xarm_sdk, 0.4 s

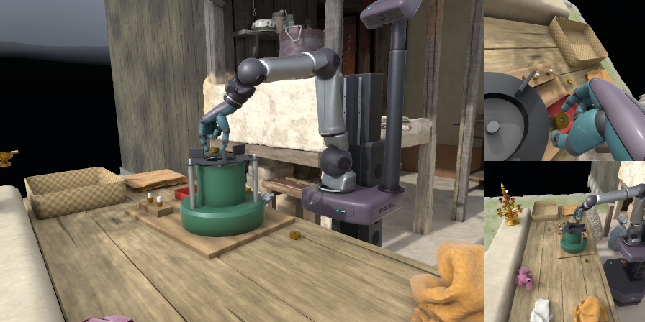R 525 -103 207, 0 -1 -100, 52 -86 1, 20, tips 15 23 124, 15 72 126, 6 43 74, -10 40 66, -21 39 60. Base. Camera 1095 676 347, -64 -74 -19, -75 66 -4
arm.set_servo_cartesian([525.4, -102.6, 207.0, 179.6, 0.3, 31.1])
arm.set_gripper_position(178)
arm.move_thumb(15.2, 22.7, 124.1)
arm.move_index(15.1, 72.1, 125.6)
arm.move_middle(6.0, 43.5, 73.7)
arm.move_ring(-10.0, 40.4, 65.6)
arm.move_little(-21.4, 39.2, 59.5)
base.move(0.0, 0.0, 0.0)

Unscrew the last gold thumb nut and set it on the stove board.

arm.set_servo_cartesian([525.5, -103.4, 205.7, 179.6, 0.2, 31.1])
arm.set_gripper_position(122)
arm.move_thumb(15.2, 26.7, 124.1)
arm.move_index(15.2, 66.1, 125.6)
arm.move_middle(5.9, 43.8, 73.9)
arm.move_ring(-10.0, 40.5, 65.5)
arm.move_little(-20.9, 39.2, 59.1)
base.move(-0.2, 0.0, 0.0)
